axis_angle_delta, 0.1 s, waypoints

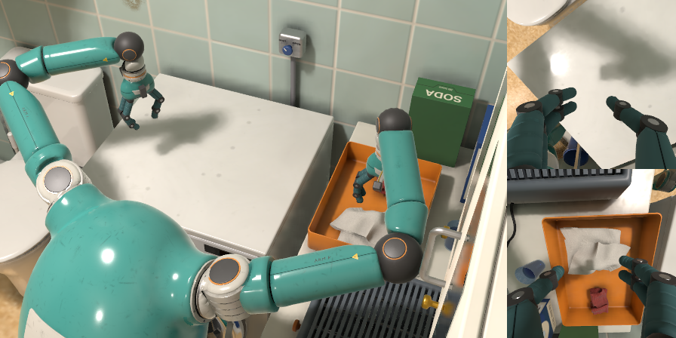R 516 -345 1012, -1 -1 -100, -23 97 -1, 80, tips 0 -49 146, 12 48 147, -12 48 146. L 427 319 1004, 1 0 -100, 93 -38 1, 43, tips 0 30 146, 12 -30 146, -12 -29 147. Base. Camera -457 -708 2181, 55 41 -72, 58 -82 -3

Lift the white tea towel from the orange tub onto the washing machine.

right position: 1.4 2.7 0.0; rotation: 0.07 -0.09 -0.99 1.8; gripper: 8.0; thumb: 0.0 0.0 0.0; index: 0.0 0.0 0.0; middle: 0.0 0.1 0.0
left position: 0.0 -0.1 0.0; rotation: -0.36 -0.27 0.89 0.8; thumb: 0.0 0.0 0.0; middle: 0.0 0.0 0.0
base: -0.1 -0.4 -2.1
